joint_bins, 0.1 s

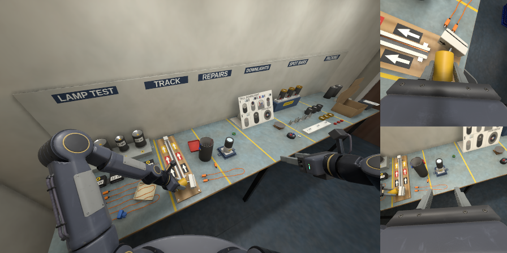R joints 8 -25 -21 116 12 44 124, 359 -382 383, 72 15 -67, 20 -98 0, 55. L joints 15 45 19 123 14 2 111, 412 56 65, 20 -54 -81, -79 -59 20, 45. Torso joints 528. Base. Camera 58 0 774, 78 0 -63, 0 -100 0

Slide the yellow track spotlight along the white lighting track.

128 128 128 128 128 128 128 127 127 125 128 129 129 130 129 82 128 128 128 128
